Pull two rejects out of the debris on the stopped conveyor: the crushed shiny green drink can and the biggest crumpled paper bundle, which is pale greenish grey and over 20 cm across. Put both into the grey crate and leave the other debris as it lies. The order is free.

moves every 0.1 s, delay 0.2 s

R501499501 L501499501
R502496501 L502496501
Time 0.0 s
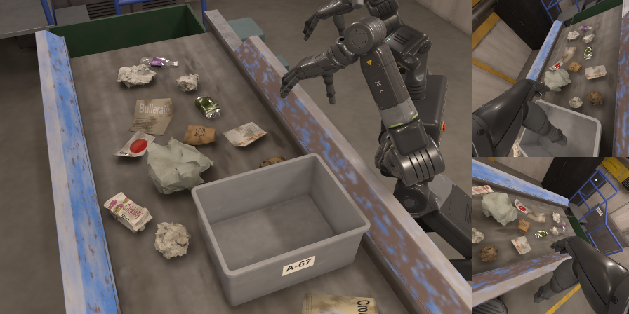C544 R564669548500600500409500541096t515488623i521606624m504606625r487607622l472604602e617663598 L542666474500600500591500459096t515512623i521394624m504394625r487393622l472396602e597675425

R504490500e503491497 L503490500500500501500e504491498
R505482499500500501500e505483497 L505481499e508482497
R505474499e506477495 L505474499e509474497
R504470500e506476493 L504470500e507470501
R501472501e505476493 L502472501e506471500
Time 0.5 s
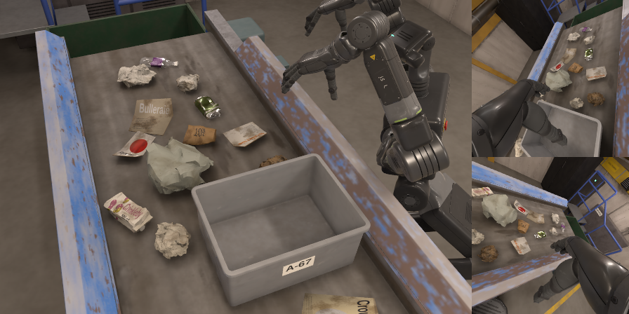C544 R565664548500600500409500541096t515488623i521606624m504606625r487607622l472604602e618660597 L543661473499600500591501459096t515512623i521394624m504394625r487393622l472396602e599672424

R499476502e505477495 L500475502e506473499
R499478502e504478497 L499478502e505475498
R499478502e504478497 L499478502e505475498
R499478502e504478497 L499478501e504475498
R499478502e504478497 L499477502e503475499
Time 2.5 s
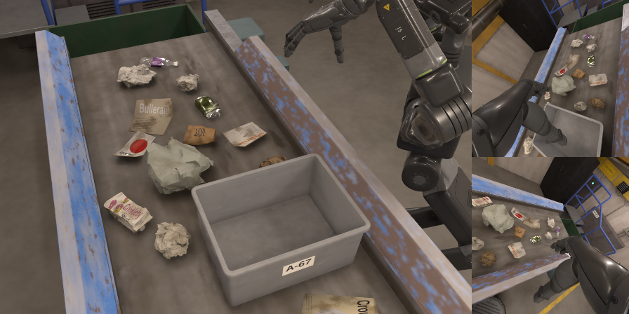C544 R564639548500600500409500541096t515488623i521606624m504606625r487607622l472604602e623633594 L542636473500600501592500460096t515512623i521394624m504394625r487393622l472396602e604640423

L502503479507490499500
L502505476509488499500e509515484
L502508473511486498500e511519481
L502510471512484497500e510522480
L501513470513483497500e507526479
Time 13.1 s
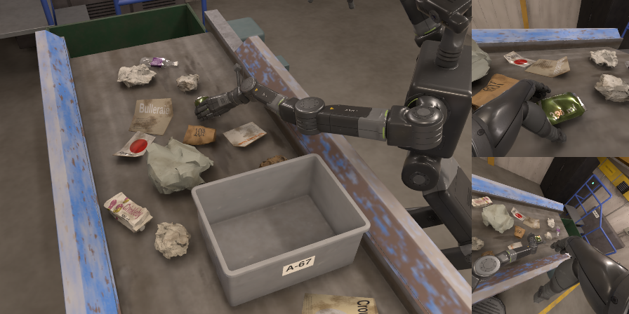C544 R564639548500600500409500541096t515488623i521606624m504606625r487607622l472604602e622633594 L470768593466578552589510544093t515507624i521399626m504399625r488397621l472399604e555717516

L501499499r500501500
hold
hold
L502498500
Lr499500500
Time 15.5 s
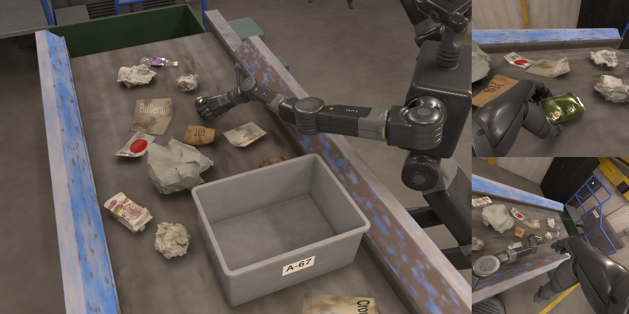C544 R564639548500600500409500541096t515488623i521606624m504606625r487607622l472604602e622633594 L470767593466578552589510544064t515493624i521414626m504413625r488414621l472416609e554717515

Lt501477498i500511500m500507500r500503500
Li500512499r500504500
Lt500479497i500513499m500509499l500501500
hold
Lm500508499
Lr500504500l500501500
L501498500
L501490500
L501480499
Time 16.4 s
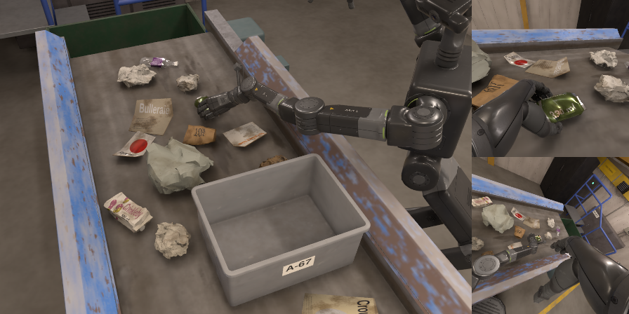C544 R564639548500600500409500541096t515488623i521606624m504606625r487607622l472604602e622633594 L470767593466578552589510544059t516488625i521414625m504414625r488414621l472417609e554717515

L501466495500501500500
L503457490499503499500t499479496m501511498r500505500l500502500
L506452479499506499500e480475458
L508452469499509499500e479473446
L509452461498511498500
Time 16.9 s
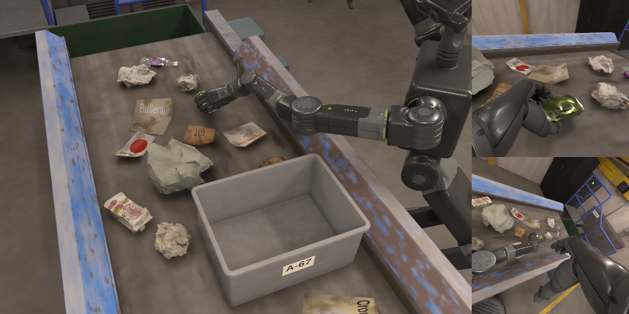C544 R564639549500600500409500541096t515488623i521606624m504606625r487607622l472604602e622633594 L470756591467579552590509542055t516487624i522419625m503414625r487415621l472418609e550712509

L511454460498512498500
L511455459497513498500
L512458458497513498500
L512460456497514498500e503480447
L513463453498514498500e507481445
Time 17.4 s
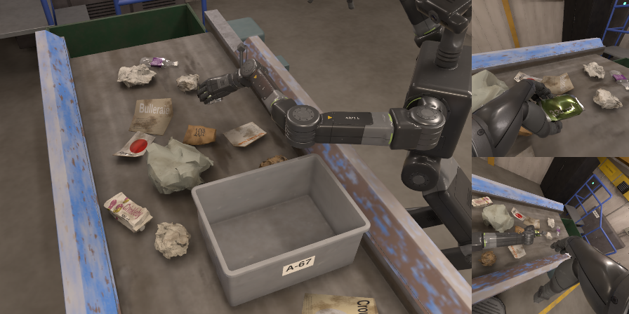C544 R564639548501600500409500541096t515488623i521606624m504606625r487607622l472604602e622633594 L475734573479581554596508526055t516487624i522419625m503414625r487416622l472419609e543700481

L513466451498514497500t498479497m501511499r501505500
L514471449497515497500
L514473448497515498500
L515477446497515498500
L515481446497515498500
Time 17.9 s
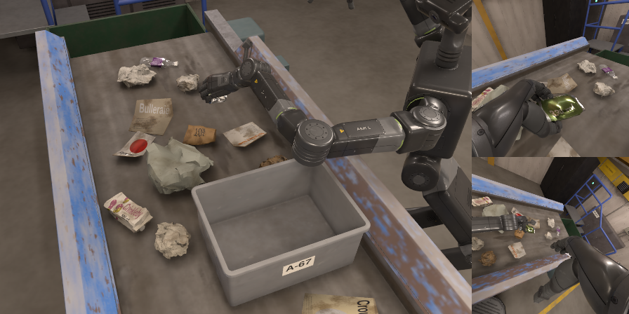C544 R564639548501600500409500541096t515488623i521606624m504606625r487607622l472604602e622633594 L481717550494584554600505502055t516487624i522419625m503414625r487416622l472419609e546692455

L515484445497515497500
L515487444497515497500
L516488443497516498500e522500466
L516491444497515498500e523500469
L516492443497515498500
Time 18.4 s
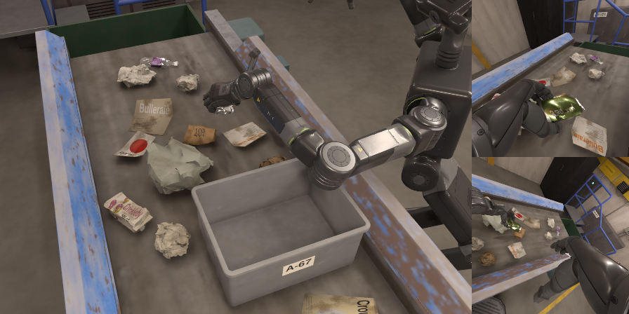C544 R564639548501600500409500541096t515488623i521606624m504606625r487607622l472604602e622633594 L489709522510587549597501477055t515487624i522420625m503415626r488416622l472419609e555692435

L516494443497515497500
L516497444497515497500
L516498444497515497500
L516500444497515498500
L516502444497515498500t498478497i498507500m502511498l500501500
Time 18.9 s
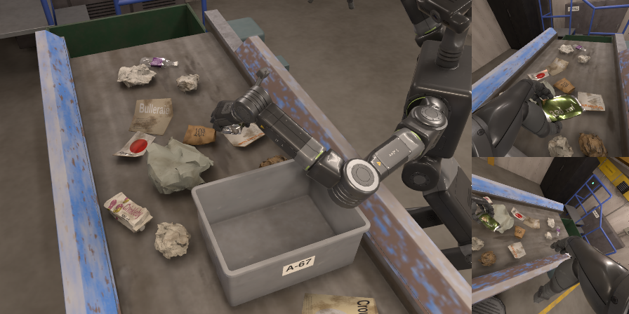C544 R564639548500600500409500541096t515488623i521606624m504606625r487607622l472604602e622633595 L496706493525588540588496453055t515487624i522420625m503415626r488416622l472419609e565693422

L516503444497515498500
L516504445497515498500
L517504444496515498500
L517505444496515498500
L516505447497514497500
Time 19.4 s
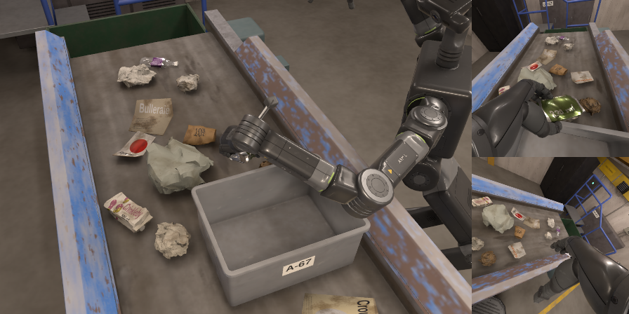C544 R564639548500600500409500541096t515488623i521606624m504606625r487607622l472604602e622633595 L504707465536589529574491433055t515487625i521420626m504415625r488416622l472419609e571694416

L513504455497512498500
L510503466497510498500
L506501481498506499500
hold
hold
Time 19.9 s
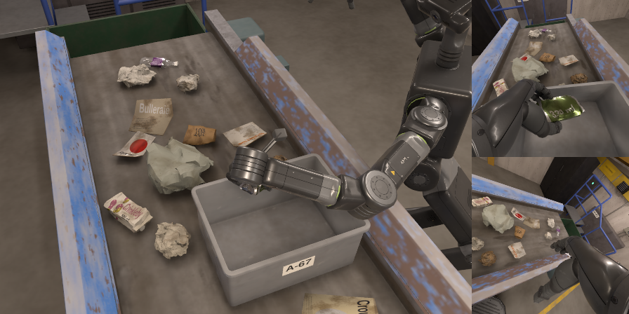C544 R564639548500600500409500541096t515488623i521606624m504606625r487607622l472604602e622633595 L511710440544588516557486419055t515487625i521420626m504415625r488416622l472419609e572693415

hold
hold
L501499501
hold
L501499502
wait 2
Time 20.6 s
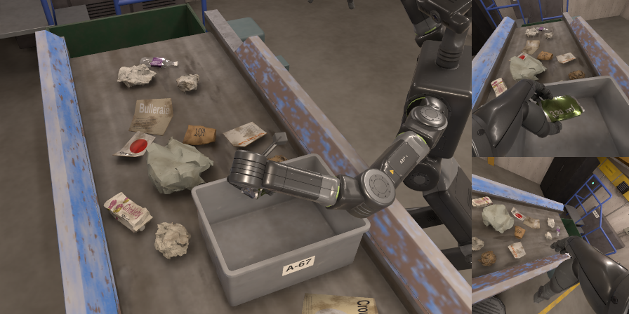C544 R564639548500600500409500541096t515488623i521606624m504606625r487607622l472604602e622633595 L511710438545588514555485418055t515487625i521420626m504415625r488416622l472419609e571693416

L501499501
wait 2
L501511501
L502524501
L502539501
L501547501
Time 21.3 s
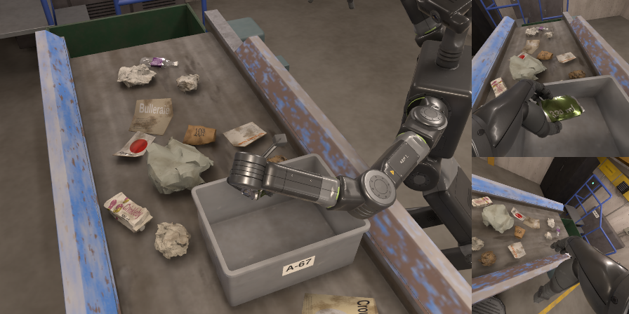C544 R564639548500600500409500541096t515488623i521606624m504606625r487607622l472604602e622633595 L511713438545588514555485418055t515487625i521420626m504415625r488416622l472419609e572694415

L501552501t500478496m500511498l500502500
L501554501499500501500
L501553501
L501553501
L501547500
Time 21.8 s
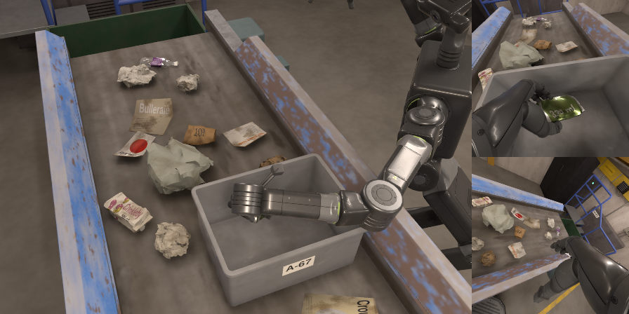C544 R564639548500600500409500541096t515488623i521606624m504606625r487607622l472604602e622633595 L512738438545588513555485418055t515487624i520420626m504415625r488416622l472420609e577699411

L501539500e498504501
L501527501e498501501
L501516501
L501507501
hold
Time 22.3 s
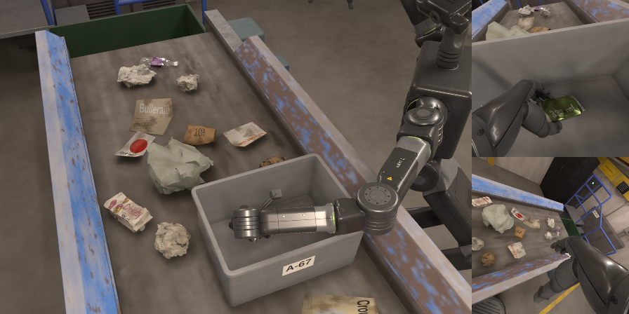C544 R564639548500600500409500541096t515488623i521606624m504606625r487607622l472604602e622633595 L512758438545589513555485418055t515487624i520420626m504415625r488416622l472420609e577701411

hold
hold
Lt494512500i500491500m500491501r500491500l503499500
Lt494510500i499496500r501491500l502492498
Lt494516499i498496500m501491500r502491500
Lt497516498i499498501m500490500r501491499l500492498
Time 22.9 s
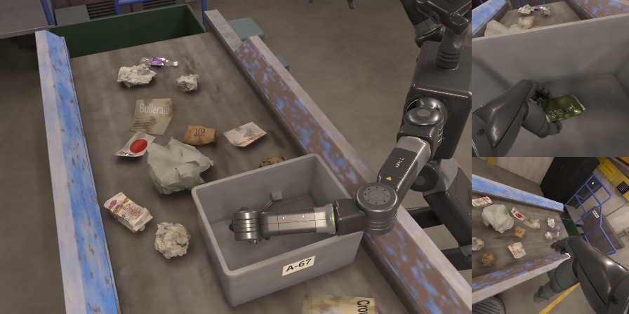C544 R564639548500600500409500541096t515488623i521606624m504606625r487607622l472604602e622633595 L512759438544589514555485418057t514488625i520419626m504414626r488415622l473421609e577702411

Lt498514497i501498500m500490499r499493499l499492498
Lt498512497i501497500m500490499r499494500l499492498
Lt498512496i501496500l498492498
Lt498510496i500498500r500497500l498493497
Lt499509496i500498500r500497500l498493497
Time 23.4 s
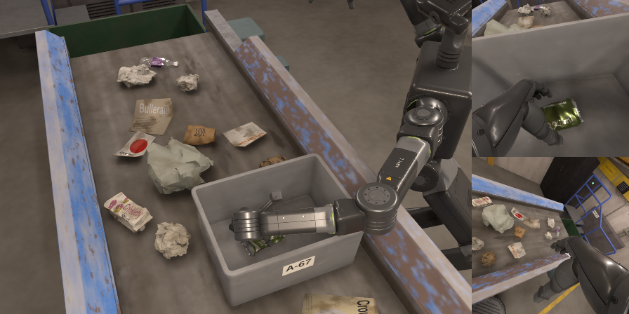C544 R564639548500600500409500541096t515488623i521606624m504606625r487607622l472604602e622633595 L512759438544589513555485418091t507511622i520413626m504397626r488401621l473408606e577702411

Lt499506497i500498500m500499500r500497500l498493497
Lt500503499r500497500
Lt500502499r500497500l499497498
Li500498500l499497498
L501492501
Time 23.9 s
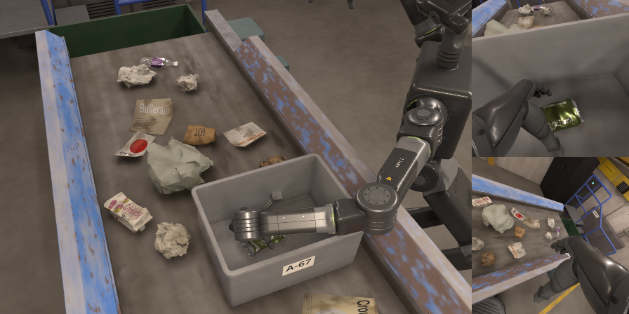C544 R564639548500600500409500541096t515488623i521606624m504606625r487607622l472604602e622633595 L512759438544589513555485418096t506523618i520408626m504394625r488395622l470396602e577702411

L501481501l500499500
L501466501499502501500i501498500
L501453502498505502500l501500500
L501447503497509504500i500498500l500498499
L502450503495513505500i500498500
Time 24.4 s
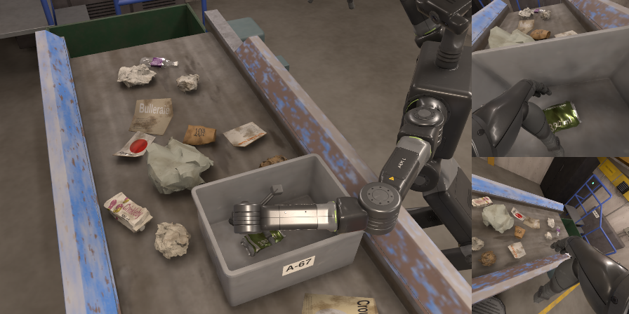C544 R564639548500600500409500541096t515488623i521606624m504606625r487607622l472604602e622633595 L512751438544589512554485417096t505525616i521405626m504394625r488394622l470394601e578700411

L502456504493517506500i500498500
L501459505492518507500i500498500l499499499
L499463507492518507500i500497499l499499499
L498467510492518507500i500497499l500499500
L496472513492518506500i500497499l500501501
